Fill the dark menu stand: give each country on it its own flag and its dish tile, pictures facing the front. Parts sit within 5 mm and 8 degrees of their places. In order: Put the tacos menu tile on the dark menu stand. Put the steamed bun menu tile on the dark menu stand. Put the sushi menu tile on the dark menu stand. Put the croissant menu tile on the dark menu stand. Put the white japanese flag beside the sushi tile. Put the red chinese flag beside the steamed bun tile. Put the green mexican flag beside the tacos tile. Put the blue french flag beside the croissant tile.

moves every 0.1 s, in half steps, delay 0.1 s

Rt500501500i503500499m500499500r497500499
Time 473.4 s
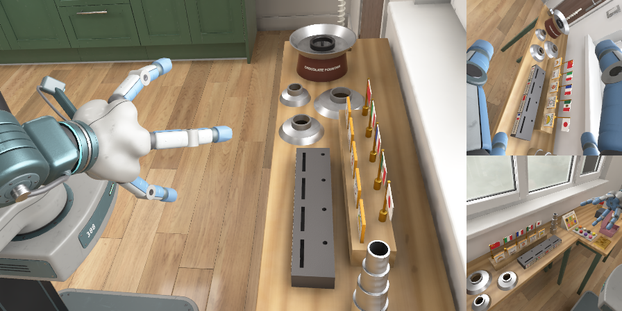C541 R462600379544550574589483459160t500407658i593500658m500593658r407500658e381548351

Rt500505500i513500493m500500499r487500493
Rt500525506i513500493m500486504r487500493
Rt500525506i513500493m500486505r487500493
Rt500525504i513500492m500486504r487500492
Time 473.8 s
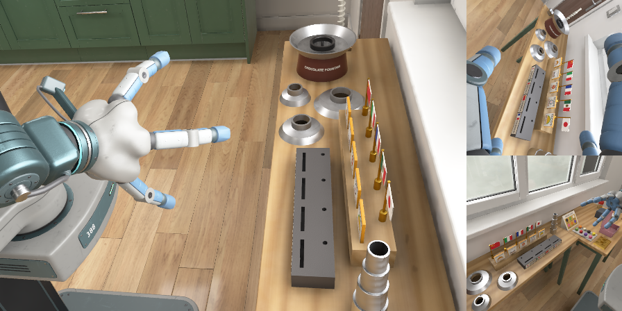C541 R462600379544550574589483459145t500423661i604500652m500586659r396500652e381548351

Rt500526501i512500491m500486503r488500491
Rt500525499i512500491m500486502r488500491
Rt500525497i511500491m500487502r489500491
Rt500524495i509500492m500490501r491500492
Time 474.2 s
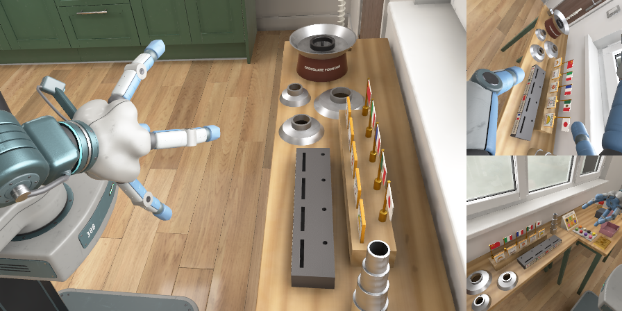C541 R462600379544550574589483459095t500455663i619500642m500569663r381500642e381548351

Rt500521495m500492500
Rt500518495
Rt500516495m500495499
Rt500515495m500495499
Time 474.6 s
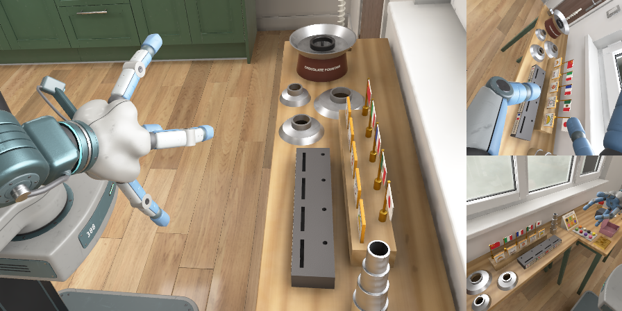C541 R462600379544550574589483459059t500482657i624500637m500560664r376500637e381548351

Rt500515494m500495499
R504502501498500501500t500514494m500495499
R518510505491502499500t500513494m500495499
R536522507482504497500m500495499
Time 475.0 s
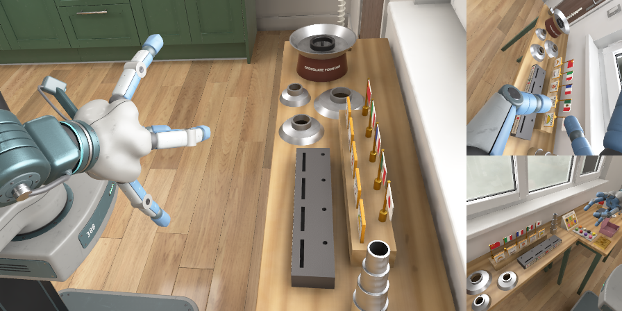C541 R463601379544551574589482459034t500501650i624500637m500554663r376500637e382548351

R556534511472506496500m500496499
R570542515465506496500m500496498
R577546517461506498500m500496499
R579548517460508498500m500496499
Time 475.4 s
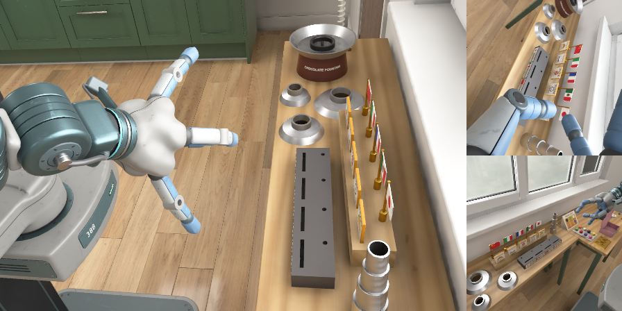C541 R475608382547564561588472461022t500507647i624500637m500549661r376500637e383547354

R579546517460508498500m500496499
R579548517460506498500m500496498
R579548517458506499500m500497498
R579548517458506499500m500497498
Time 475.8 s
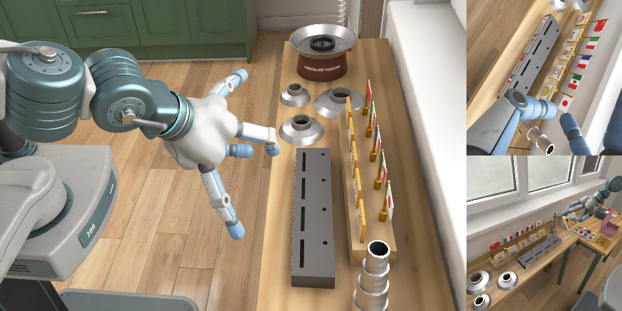C541 R491619384550577539586461467017t500507647i624500637m500544659r376500637e391546357

R579548517458504501500
R579548517459504503500m500498499
R579548519459504505500
R573546519463504503500
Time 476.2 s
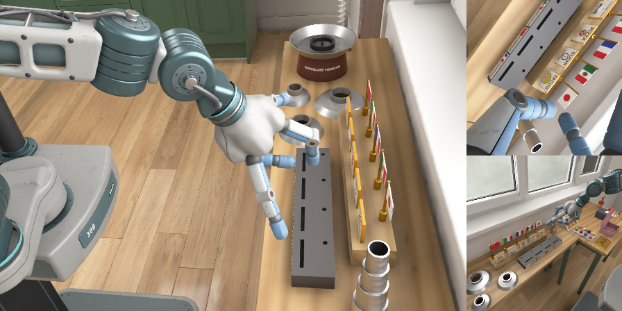C541 R508629387549586514586455478015t500507647i624500637m500541658r376500637e407548362

R559536513469504501500e573526546
R540524508477502501500
R518512505
R507506502
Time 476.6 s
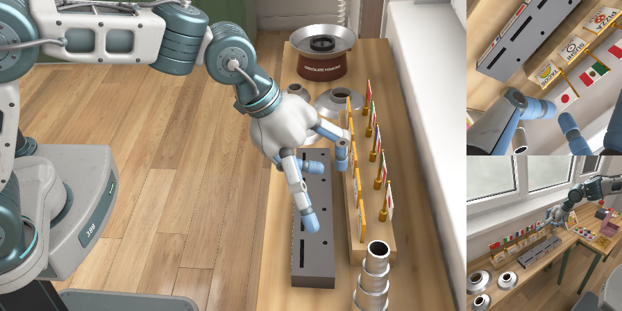C541 R518635389547588497587453485015t500507647i624500637m500541658r376500637e423552370

hold
hold
R502502499
R512514498
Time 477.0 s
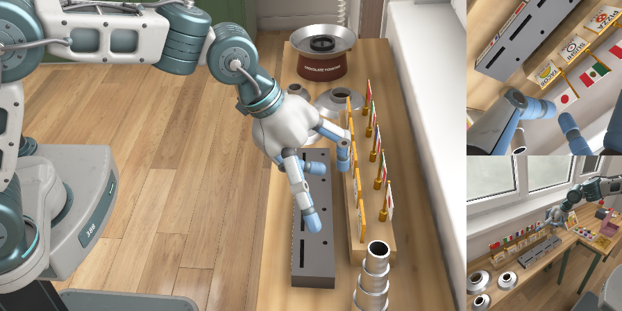C541 R519636389547588497587453485014t500507647i624500637m500541658r376500637e424553371

R524530497
R536548495
R542556495
R539548496
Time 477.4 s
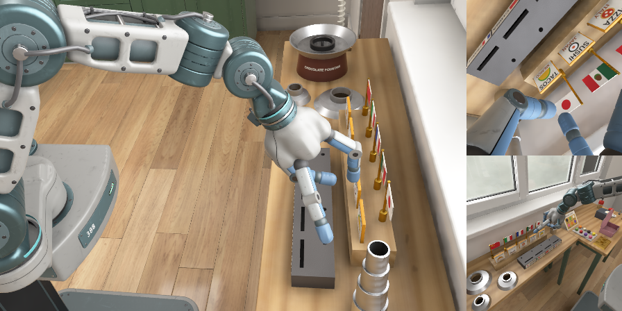C541 R524643388547588496587453485014t500507647i624500637m500541658r376500637e429555372

R528534497
R514518498
R504506499500498500500
hold
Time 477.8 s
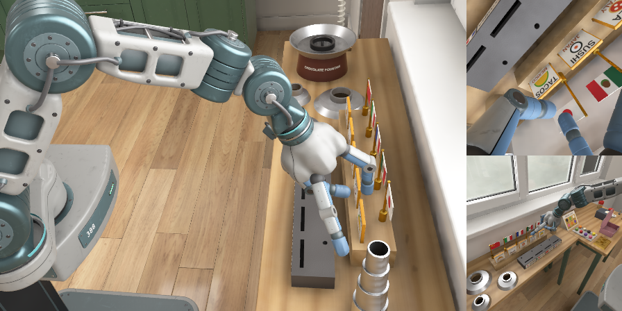C541 R529649388547588497587453485014t500507647i624500637m500541658r376500637e437559374

hold
hold
Rr510500509
Rr512500510
Rr512500509
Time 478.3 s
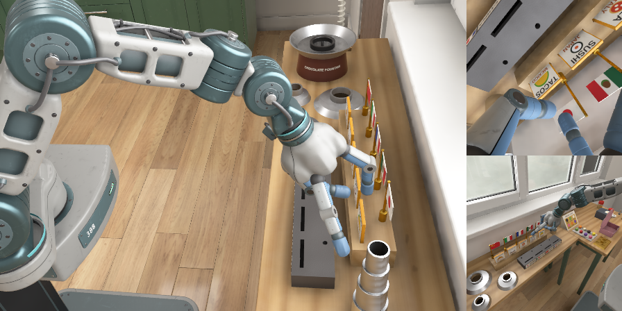C541 R529649388547588497587453486014t500507647i624500637m500541658r377500638e437559373

Rr513500509
Rr513500508
Rr511500507
hold
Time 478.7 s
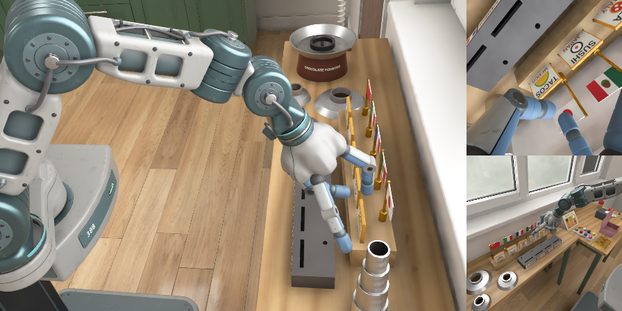C541 R529649388547588497587453486014t500507647i624500637m500541658r393500651e437559373

hold
Rr501500500
hold
hold
R515522500
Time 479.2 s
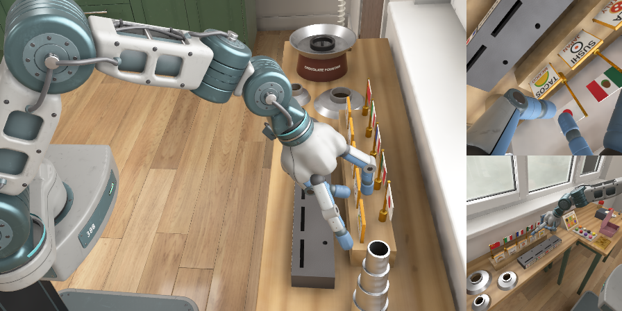C541 R529649388547588497587453486014t500507647i624500637m500541658r400500654e437559373

R527544498
R527560498
R516558497
R508548498
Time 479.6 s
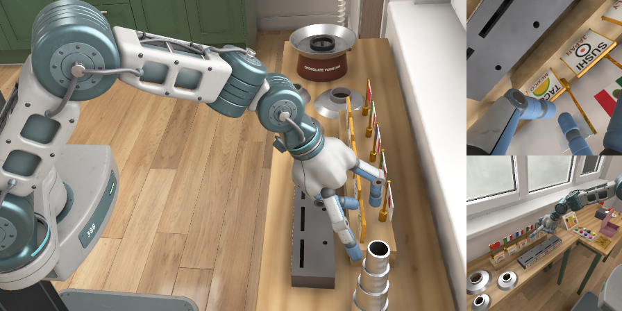C541 R534658388546589497588454486014t500507647i624500637m500541657r400500654e442563374

R508536498
R504520499
hold
hold
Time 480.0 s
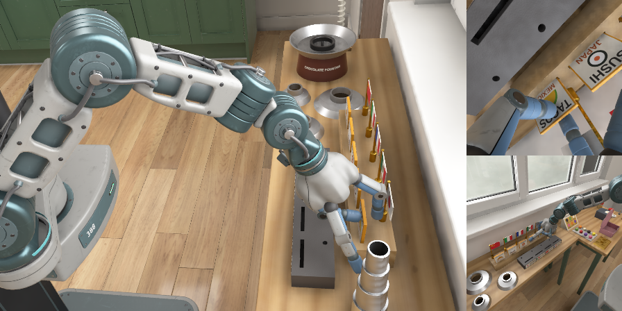C541 R535665387547588497587453486014t500507647i624500637m500541658r400500654e447566375

hold
hold
Rm500495502
hold
Rm500494501
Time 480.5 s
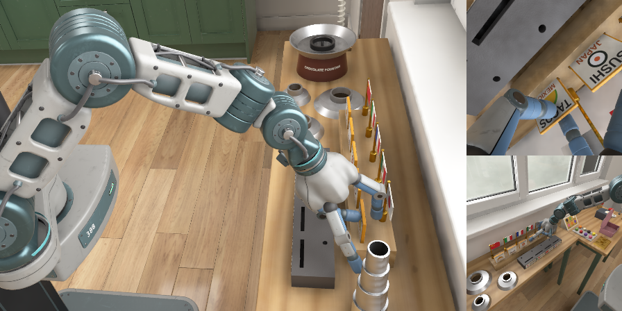C541 R535665387547588497587453486014t500507647i624500637m500540658r400500654e446566375

Rm500491499
Rm500491499
Rm500491499
Rm500494499
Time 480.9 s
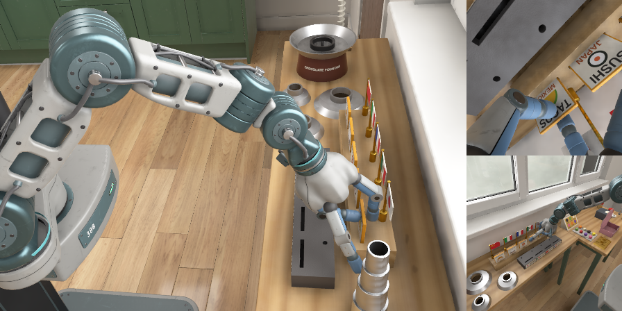C541 R535665387547588497587453486004t500507647i624500637m500531658r400500654e446566375

Rm500496499
Rm500494498
Rt500500499m500491497
Rm500490497
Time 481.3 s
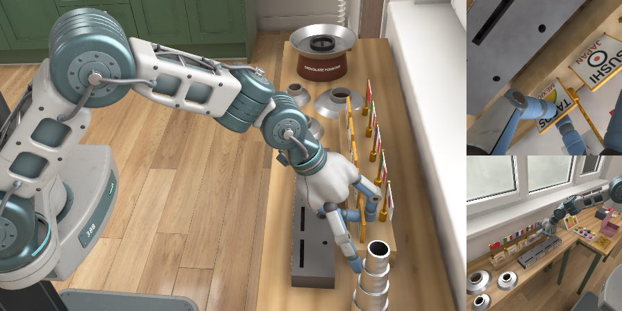C541 R535665387547588497587453486000t500507647i624500637m500526658r400500654e446566375

Rm500489496
Rt500501498
R500490500t500503498
R500472500
